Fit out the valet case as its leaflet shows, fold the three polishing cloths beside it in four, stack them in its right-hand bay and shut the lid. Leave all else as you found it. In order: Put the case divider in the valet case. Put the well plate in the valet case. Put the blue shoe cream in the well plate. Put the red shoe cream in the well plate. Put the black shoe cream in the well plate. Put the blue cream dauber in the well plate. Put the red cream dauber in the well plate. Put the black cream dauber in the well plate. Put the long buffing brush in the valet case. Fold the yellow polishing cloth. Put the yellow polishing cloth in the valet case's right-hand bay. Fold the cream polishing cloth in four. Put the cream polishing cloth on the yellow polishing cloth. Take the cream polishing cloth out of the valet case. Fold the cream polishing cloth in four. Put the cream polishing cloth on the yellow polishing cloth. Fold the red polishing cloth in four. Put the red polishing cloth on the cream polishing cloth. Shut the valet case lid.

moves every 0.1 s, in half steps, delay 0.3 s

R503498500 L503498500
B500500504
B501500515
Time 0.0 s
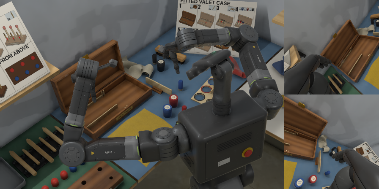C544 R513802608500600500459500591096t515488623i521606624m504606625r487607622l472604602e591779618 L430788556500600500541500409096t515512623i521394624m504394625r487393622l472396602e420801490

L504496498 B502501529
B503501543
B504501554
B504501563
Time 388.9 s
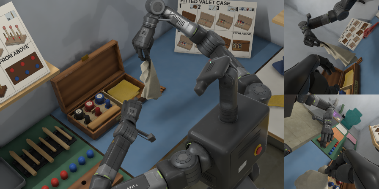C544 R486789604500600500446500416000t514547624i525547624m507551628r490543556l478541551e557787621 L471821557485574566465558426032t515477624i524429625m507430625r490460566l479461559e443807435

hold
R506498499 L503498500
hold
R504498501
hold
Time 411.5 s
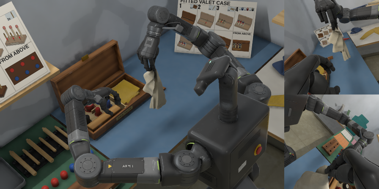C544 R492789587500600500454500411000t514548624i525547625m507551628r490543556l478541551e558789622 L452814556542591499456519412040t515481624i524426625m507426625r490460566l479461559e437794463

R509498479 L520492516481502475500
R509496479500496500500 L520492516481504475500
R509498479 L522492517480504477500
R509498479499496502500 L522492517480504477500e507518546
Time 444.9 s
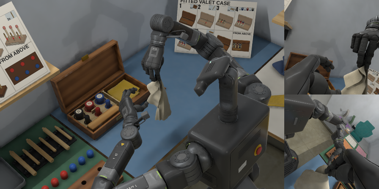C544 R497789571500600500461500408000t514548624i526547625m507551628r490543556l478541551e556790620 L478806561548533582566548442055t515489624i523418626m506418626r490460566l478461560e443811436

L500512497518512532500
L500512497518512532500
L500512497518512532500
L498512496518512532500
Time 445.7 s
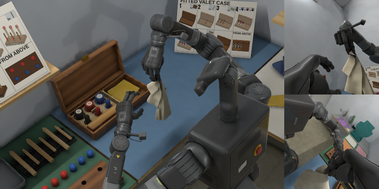C544 R497789571500600500461500408000t514548624i526547625m507551628r490543556l478541551e556790620 L477812559546534582524584451055t515489624i523418626m506418626r490460566l478461560e452836434

L500510497518512532500
L502510497517512534500
L507510495517512534500
L513510493518512532500
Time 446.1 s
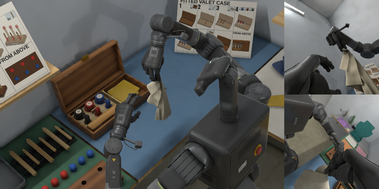C544 R497789571500600500461500408000t514548624i526547625m507551628r490543556l478541551e556790620 L476815558544534583500592462056t515489624i523418626m506418626r490460566l478461560e459850439

L518510494518510532500
L519508492518510532500
L519508492517510534500
L519508492517510534500
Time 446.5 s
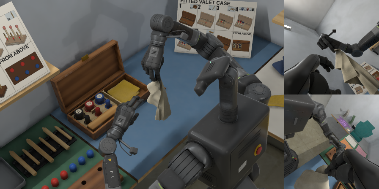C544 R497789571500600500461500408000t514548624i526547625m507551628r490543556l478541551e556790620 L476817557543534584475593475056t515489624i523418626m506418626r490460566l478461560e462856445

L518508494517510534500
L518508494518510532500e505510519
L519508492518510532500
L517510491517510534500
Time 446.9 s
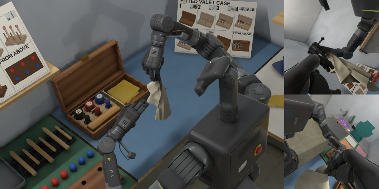C544 R497789571500600500461500408000t514548624i526547625m507551628r490543556l478541551e556790620 L480820556541533585452587489056t515489624i523418626m506418626r490460566l478461560e463858448

L517510491517510534500
L519508492518510532500
L519508492518510532500
L519510492517510534500
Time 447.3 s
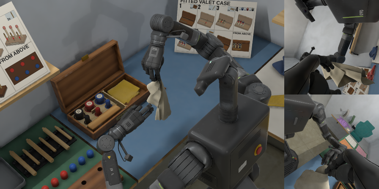C544 R497789571500600500461500408000t514548624i526547625m507551628r490543556l478541551e556790620 L483822554539531587432574503056t515489624i523418626m506418626r490460566l478461560e464859451

L519510492518512535500
L516508492517510534500
L516508492518510532500
L517510491518510532500
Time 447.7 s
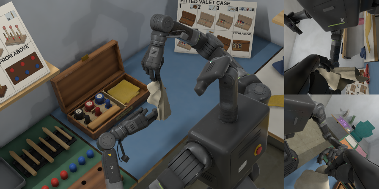C544 R497789571500600500461500408000t514548624i526547625m507551628r490543556l478541551e556790620 L486824553538529588418554517056t515489624i523418626m506418626r490460566l478461560e463859453

L519510492517510534500e497500510
L519508492517510534500
L515506494515508527500
L512506494513508523500
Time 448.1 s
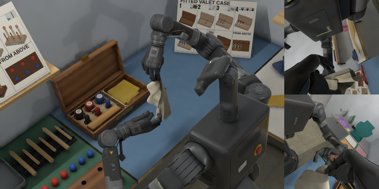C544 R497789571500600500461500408000t514548624i526547625m507551628r490543556l478541551e556790620 L489826551537526589409530529056t515489624i523418626m506418626r490460566l478461560e461858454

L511504496509506517500
L508502496506504512500
L504502498502502507500
hold
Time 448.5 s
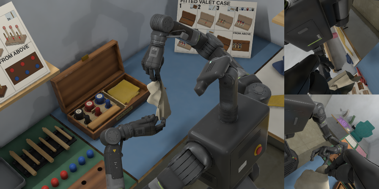C544 R497789571500600500461500408000t514548624i526547625m507551628r490543556l478541551e556790620 L492828550538524589407507537056t515489624i523418626m506418626r490460566l478461560e461858456

L503498500
hold
hold
hold
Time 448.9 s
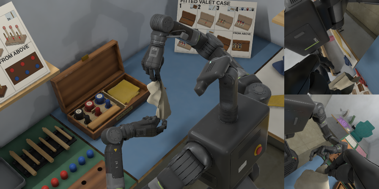C544 R497789571500600500461500408000t514548624i526547625m507551628r490543556l478541551e556790620 L493829550538524589408501539056t515489624i523418626m506418626r490460566l478461560e460857456

hold
L505500507
L507502513
L513504523
L515506530
L518508535
L519508538
L518506535
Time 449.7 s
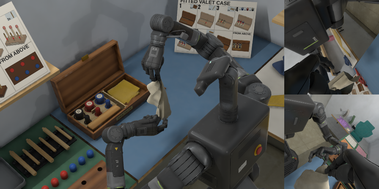C544 R497789571500600500461500408000t514548624i526547625m507551628r490543556l478541551e556790620 L494830552538524589408501539056t515489624i523418626m506418626r490460566l478461560e460858458

L515506532
L513506523
L509504517
L507500508
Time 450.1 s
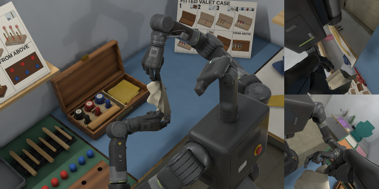C544 R497789571500600500461500408000t514548624i526547625m507551628r490543556l478541551e556790620 L498832560538524589408501539056t515489624i523418626m506418626r490460566l478461560e461859465

L503498502
hold
hold
Lt500495500i500504500m500505500
